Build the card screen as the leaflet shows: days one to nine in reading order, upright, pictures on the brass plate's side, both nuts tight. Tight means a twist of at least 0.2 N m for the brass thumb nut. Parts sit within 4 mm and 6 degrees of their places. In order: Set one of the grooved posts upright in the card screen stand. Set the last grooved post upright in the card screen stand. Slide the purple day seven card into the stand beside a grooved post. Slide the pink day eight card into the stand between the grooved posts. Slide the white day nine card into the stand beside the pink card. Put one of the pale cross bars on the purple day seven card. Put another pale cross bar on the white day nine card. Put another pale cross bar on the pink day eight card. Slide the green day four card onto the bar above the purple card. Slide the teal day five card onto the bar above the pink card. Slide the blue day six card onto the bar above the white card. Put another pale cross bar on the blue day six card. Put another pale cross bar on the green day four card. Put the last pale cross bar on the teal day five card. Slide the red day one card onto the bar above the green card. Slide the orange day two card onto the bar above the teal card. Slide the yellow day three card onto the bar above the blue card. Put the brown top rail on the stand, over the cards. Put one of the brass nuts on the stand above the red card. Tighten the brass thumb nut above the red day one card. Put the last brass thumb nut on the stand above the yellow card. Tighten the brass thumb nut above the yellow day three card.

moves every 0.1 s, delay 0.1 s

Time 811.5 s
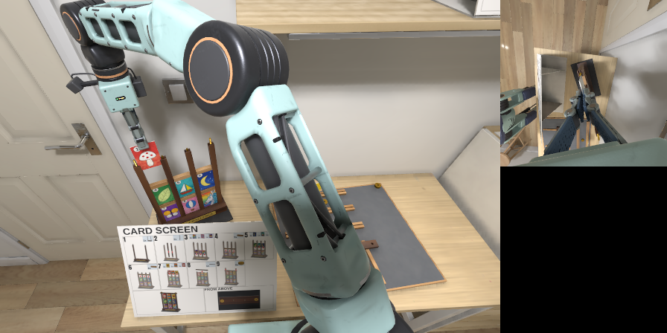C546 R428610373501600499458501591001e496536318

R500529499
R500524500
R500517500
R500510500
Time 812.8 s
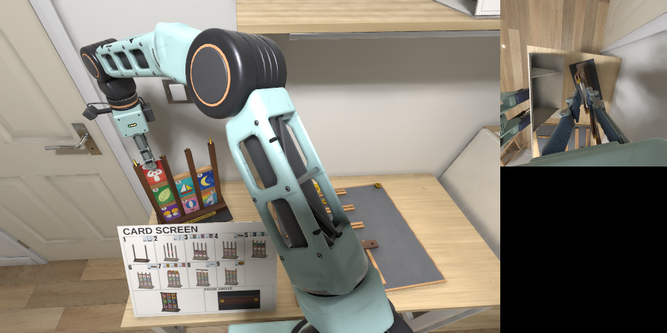C546 R429626373501600500457501590022e495538320

hold
hold
hold
R501488500
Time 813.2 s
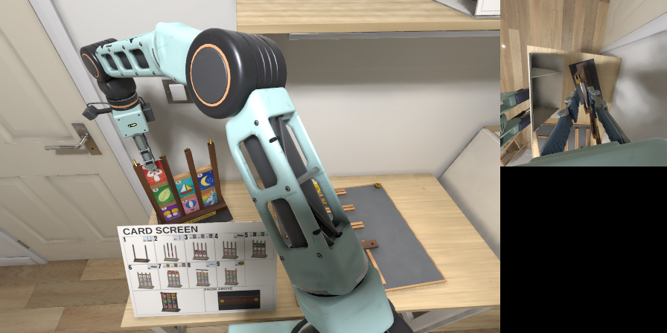C546 R429626373501600500457501590022e495538320

R506476498
R521474493500501500500
R537482488500502500500
R547495487500503500500e535471484
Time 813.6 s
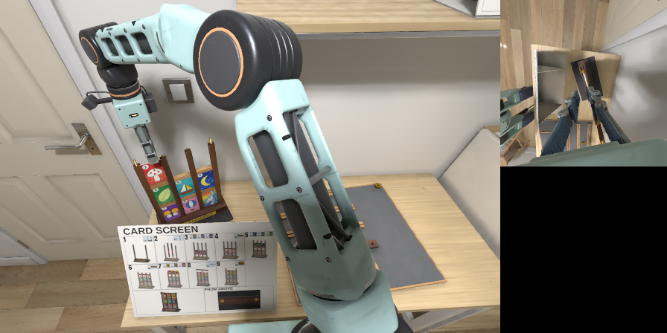C546 R435617371501600500458501591022e499533317

R549509489499504500500
R548519493499504500500
R546523495499504499500
R546525495500505499500
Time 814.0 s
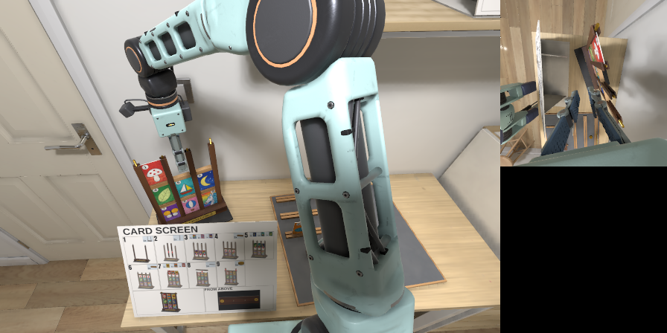C546 R456622367500600500463500593022e513522310

R545526496500505500500
R545526497500505500500
R545527498500505499500
R545528498499504499500
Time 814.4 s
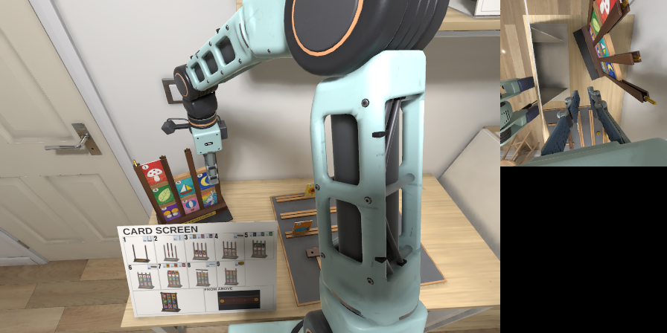C546 R476633365500600500470500596022e521518306

R545527497499504500500e517500503
R545527497500505500500e517500503
R545527497500505500500e515501503
R545526497500505500500e514503505
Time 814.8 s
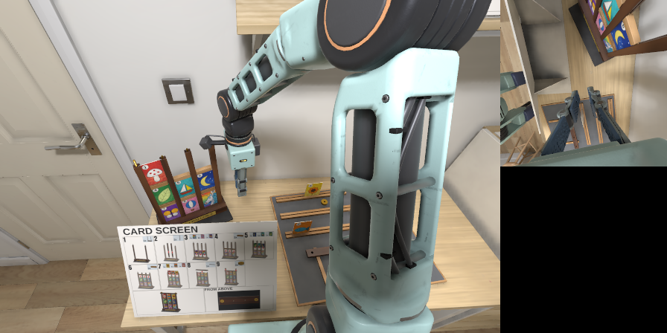C546 R495646364500600499477501597022e528518307

R545526497500504499500e515504506
R546527497500504499500
R546527497500504500500
R546526498501503500500
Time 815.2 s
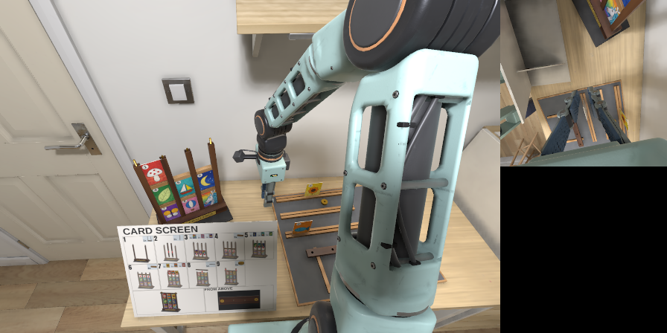C546 R517659362500600499484501599022e537520311

R546526497
R542524497
R539523497
R533520498
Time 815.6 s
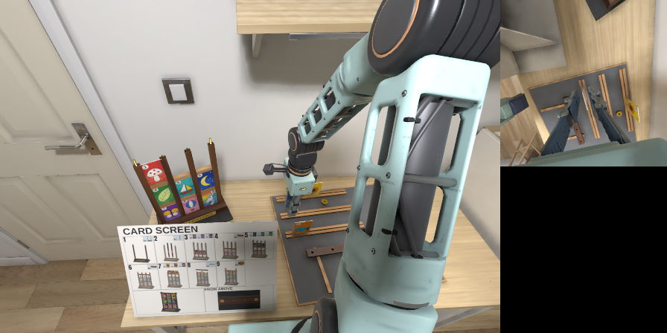C546 R534668361500600499485501599022e543524314

R528516498
R519510499500500499500
R512507499
R505503500
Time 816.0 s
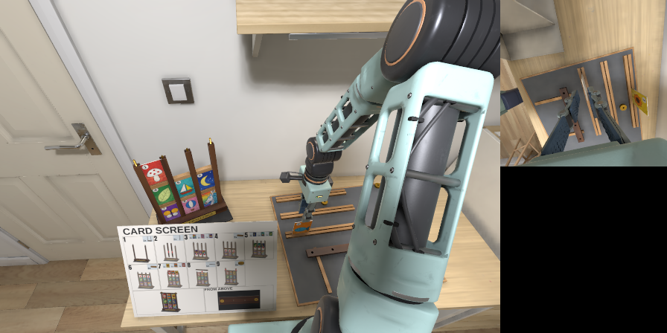C546 R545675361500600499485501599022e549528318

R502501500
hold
hold
hold
R500509501e505506506
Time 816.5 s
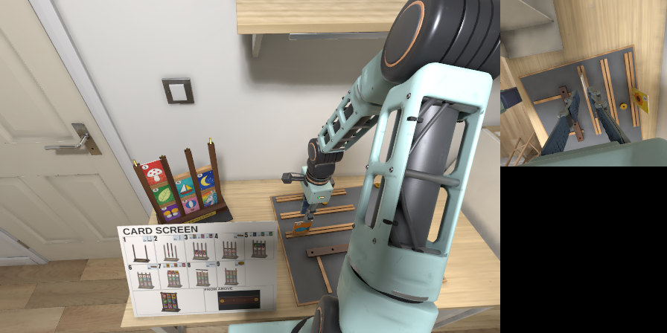C546 R546675361500600499485501599022e549528318

R501518501e505512513
R502522501
R501520501
R500515500
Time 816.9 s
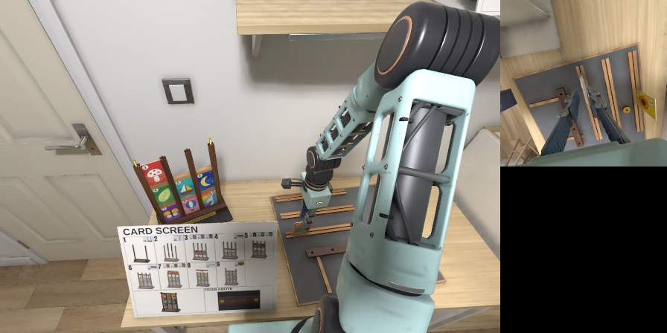C546 R546684361500600499485501599022e551534324

R500510500
R500505500
hold
hold
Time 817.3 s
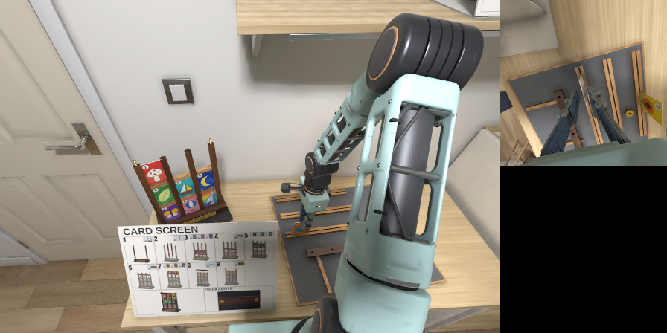C546 R546687361500600499485501599022e550536326

R500500500500500500478
hold
hold
hold
hold
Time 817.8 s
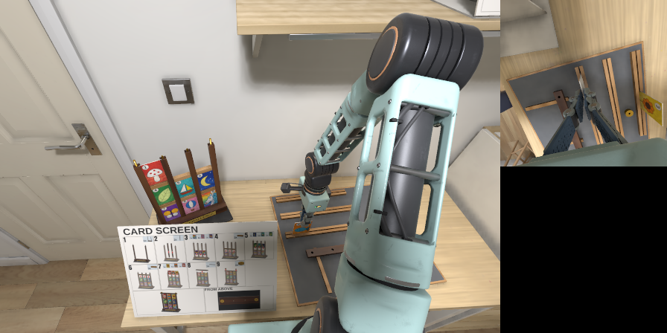C546 R546687361500600499485501599002e550536326

hold
R500487500
R498474500
R489463500
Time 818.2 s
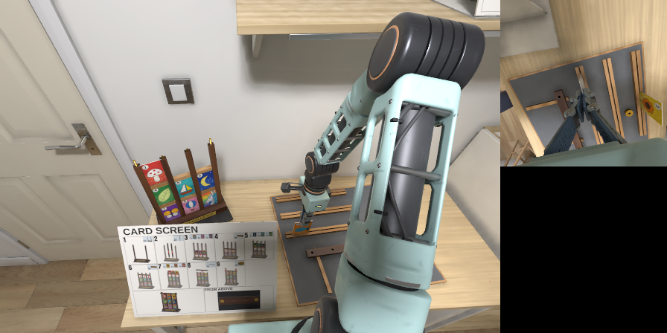C546 R546685361500600499485501599001e550535325

R478460501500499500500
R467462502499497500500
R460466502499497500500
R457469503499497500500
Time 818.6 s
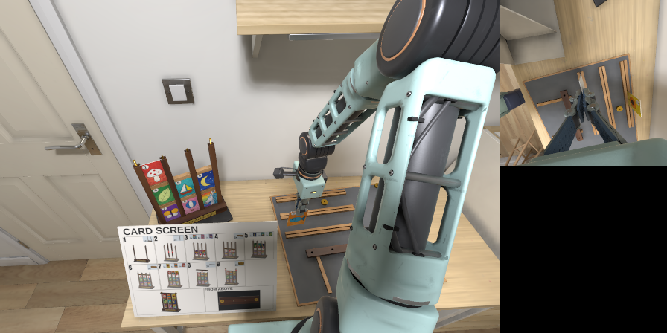C546 R537668362501600500484500599001e545524315

R455469503500496501500e485489485
R455470502500496501500e487491487
R455471502500496501500e485492489
R454472503500497500500e484494491
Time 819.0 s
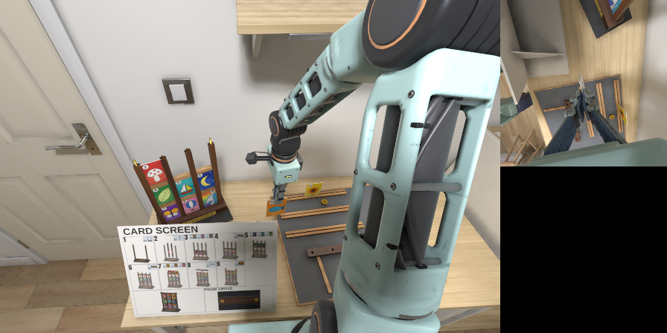C546 R518655363501600500478500598001e537519308

R454472502499497500500
R455471503499496500500
R455470503500496501500
R456470504500497501500
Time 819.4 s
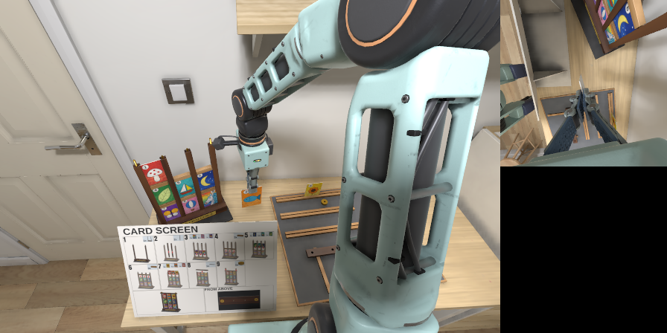C546 R499642364501600499473501596001e530516304

R458469504500497500500
R459467506500496500500
R461466509500496500500
R462464511500496501500
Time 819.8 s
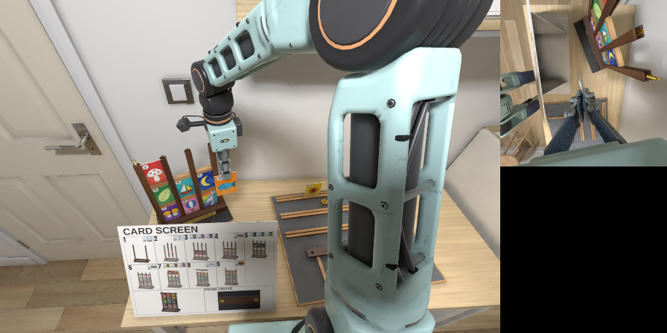C546 R478626366501600500467501595001e523516304

R463464512500497501500
R465463514500497500500
R466463515500496500500e486512516
R467467516500497500500
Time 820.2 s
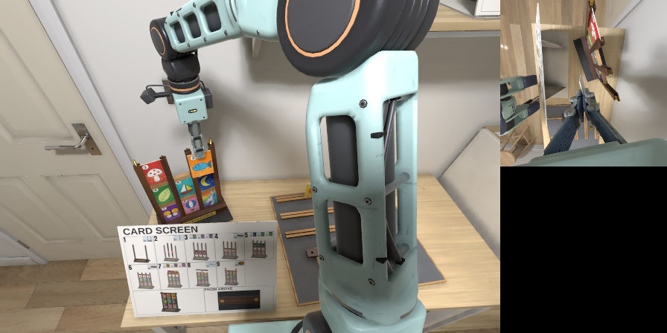C546 R464612371501600499463501593001e518519307

R469472516500497500500
R471480516
R476488514500498500500
R483495512
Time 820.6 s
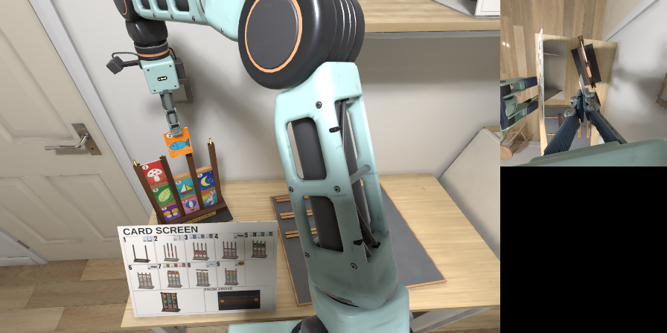C546 R450599377501600499459501591001e510526314

R489500509501499501500
hold
hold
R500500500
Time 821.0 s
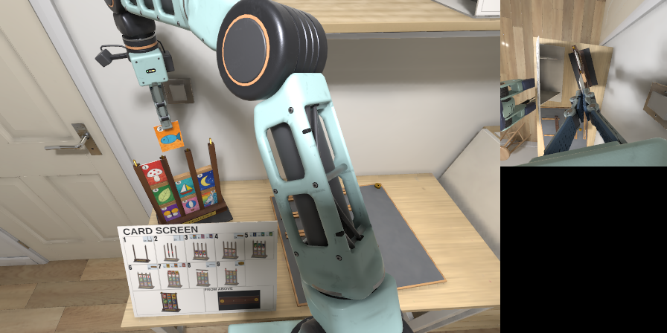C546 R445598381501600499457501590001e505531318

hold
hold
hold
hold
R500504500
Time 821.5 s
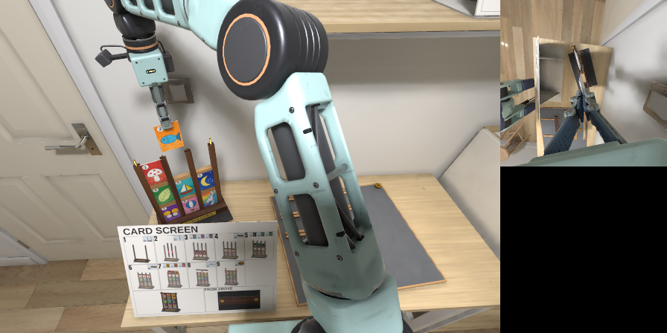C546 R445598381501600500457500590001e505531318

R500509500
R500513500
R500513501
R500513500
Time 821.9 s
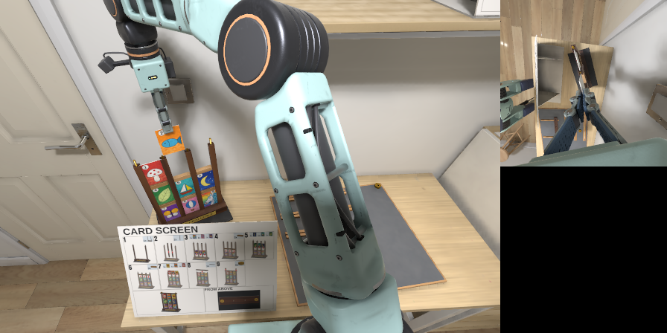C546 R445602381501600500457501590001e505531318

R500512500
R500508500
hold
hold
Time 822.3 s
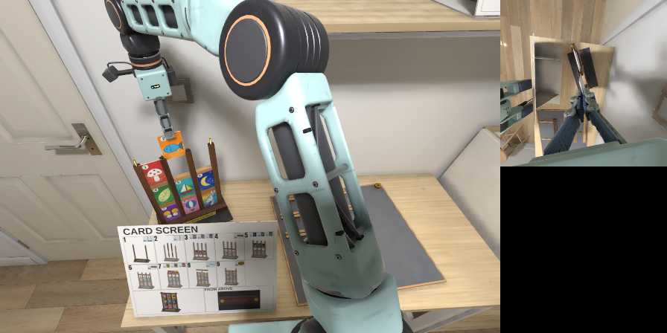C546 R445606381501600500457501590001e506531319

hold
hold
R500510500
R500522500
R501529500
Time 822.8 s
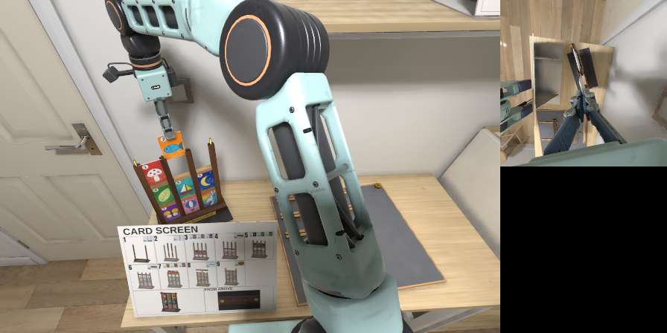C546 R445608381500600500457500590001e506531319

R501531500
R500529500e501507508
R500524500
R500516500500500500500
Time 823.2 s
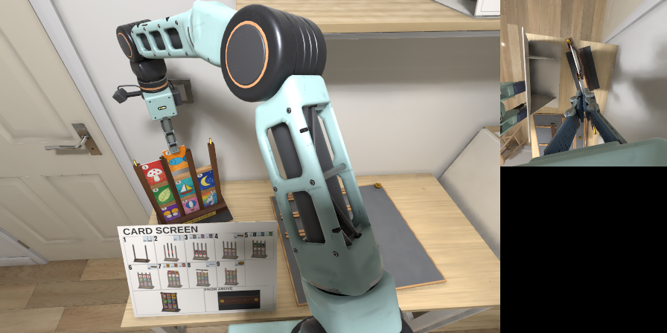C546 R445621381501600499457501590001e506533321

R500510499
R500506499
R500502500
hold
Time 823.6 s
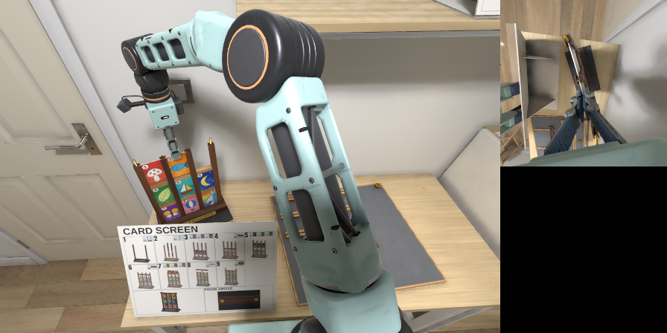C546 R445626381501600499457501590001e506534322

hold
R500500500500500500516
hold
hold
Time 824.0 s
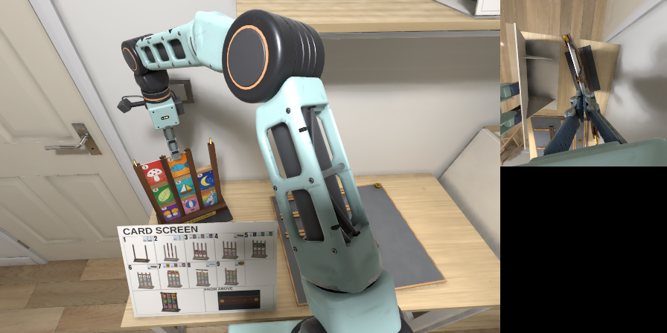C546 R445626381501600499457501590006e506534322

hold
hold
hold
R502488498
R506478494500501500500
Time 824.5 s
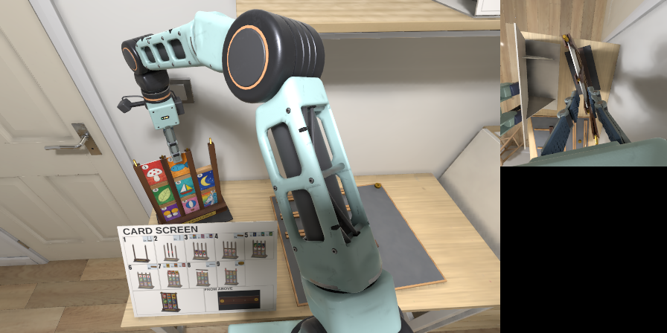C546 R445626381501600499457501590022e506534322

R520482483500502500500
R534496474500503500500
R542513477500504500500
R543526485499504500500
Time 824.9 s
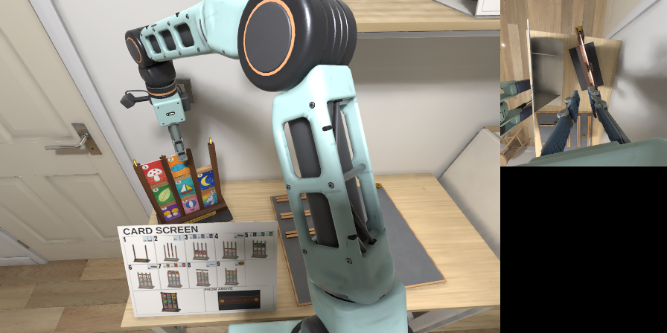C546 R453620374501600500460500592022e512526315

R542534495499503500500
R542536501499503500500e518499504
R544534505499504499500e518502508
R545531509500504499500
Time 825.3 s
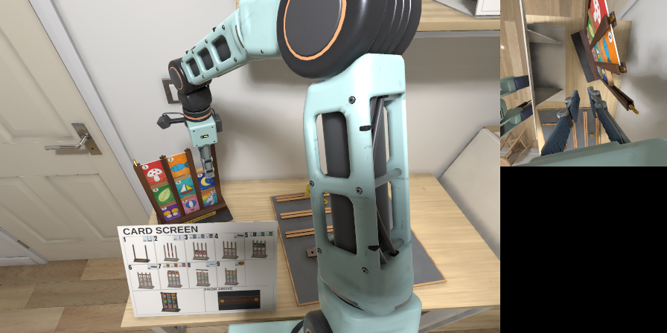C546 R472633371500600500465500594022e521522312

R547528513500504500500
R547525514500504500500
R547524516500504500500
R547523517500504500500
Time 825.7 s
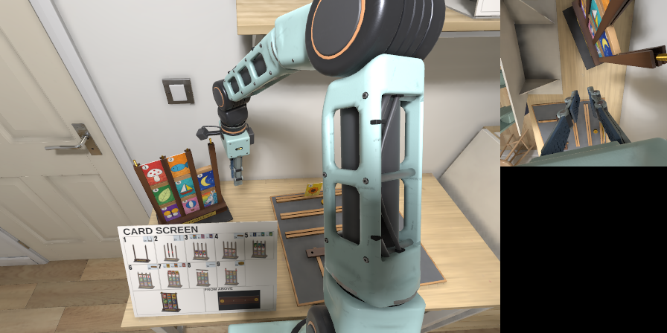C546 R492646376500600499471501596022e528524316

R548522518500504500500
R548521518501503499500e522512513
R549521518501503499500
R549520518501504500500
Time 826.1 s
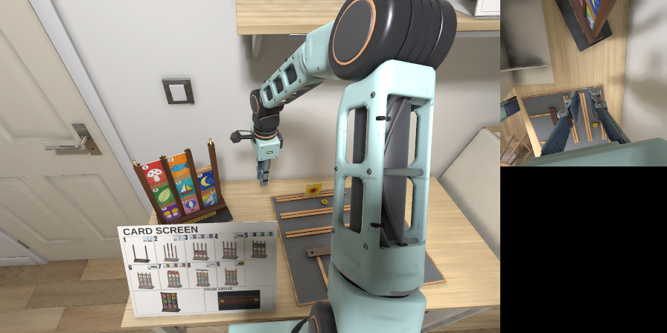C546 R512656383500600499476501597022e537529322

R549519519500504500500
R548518519500504500500
R548518519501504500500
R548518519501504499500
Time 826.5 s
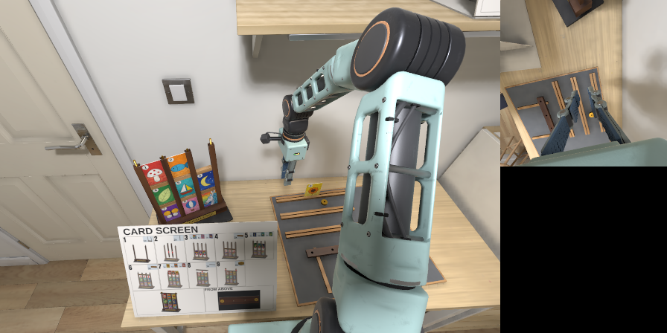C546 R534664391500600498482502598022e547536328

R548517519e524523510
R543515518
R537512515
R529510512
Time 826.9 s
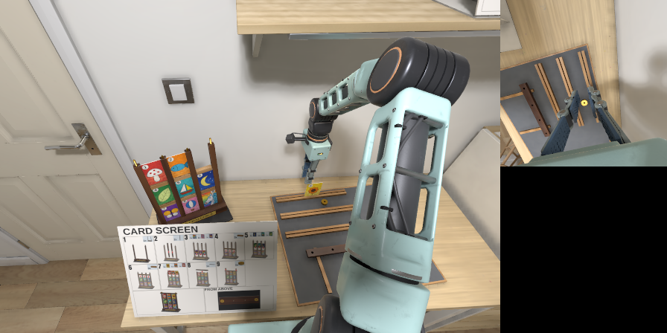C546 R554672399500600499485501599022e557546332

R520507509
R514505506501501500500
R506502502
hold
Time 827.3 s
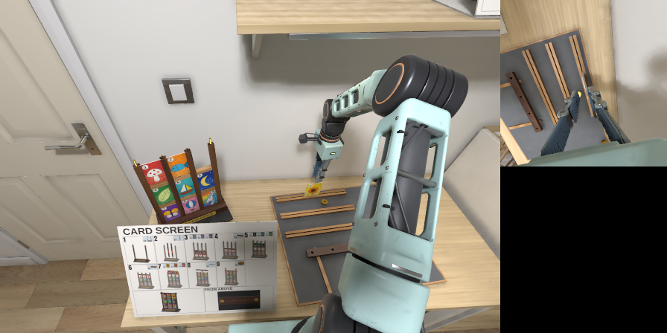C546 R563675403500600499486501599022e561552334

hold
hold
hold
R499509501
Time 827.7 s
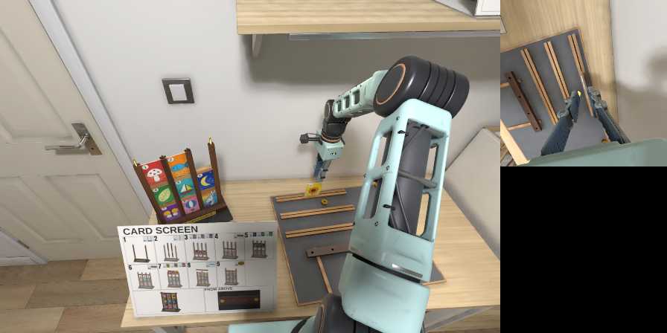C546 R564675403500600499486501599022e561552334

R498518502
R498523502
R499520501
R500515500
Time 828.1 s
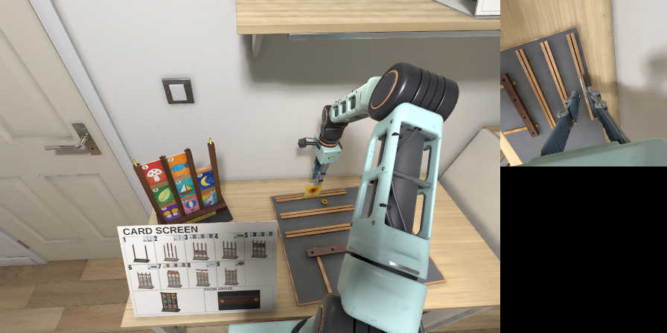C546 R563682404500600499486501599022e561557337

R500510500
R500505500
R500502500
hold
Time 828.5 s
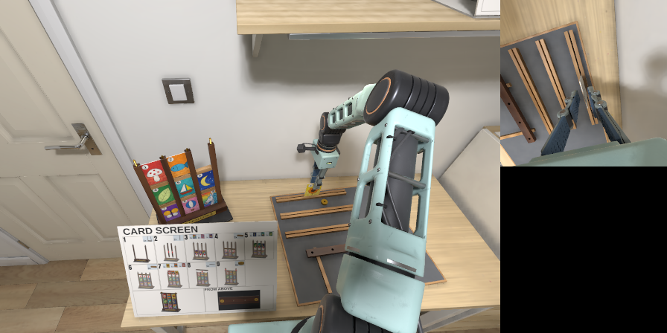C546 R563686404500600499486501599022e561559338

hold
R500500500500499499478
hold
R500500500500500500500
R500500500
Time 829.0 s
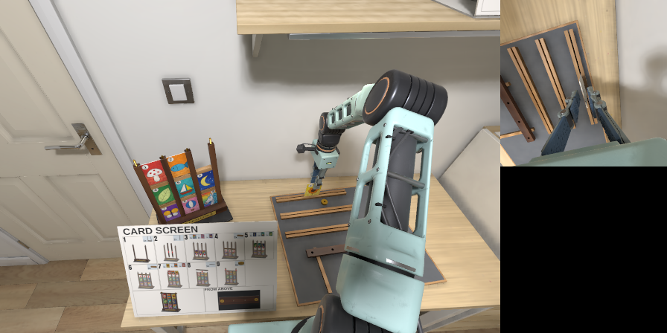C546 R563686404501600499485501599016e561559338

hold
hold
hold
hold
R500486500
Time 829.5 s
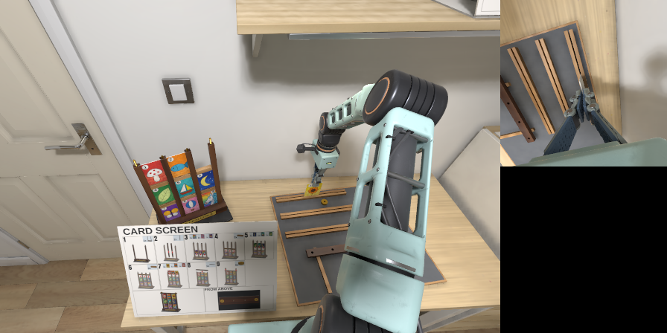C546 R563686404501600499485501599001e561559338

R498473499
R486464494e496474487
R473465489500499500500
R463470485500498500500
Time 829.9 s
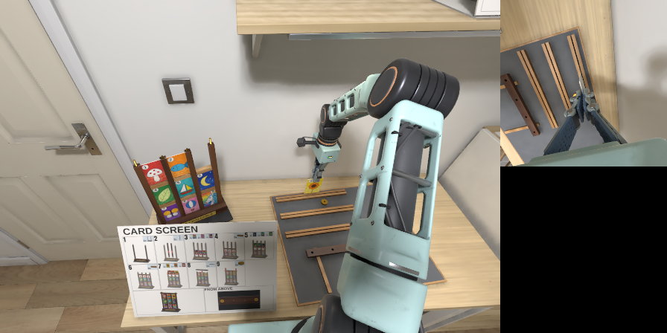C546 R559675402501600500485500599001e558548333

R455476482499497500500
R451480481499496500500
R451482480499496500500
R452484480499497501500
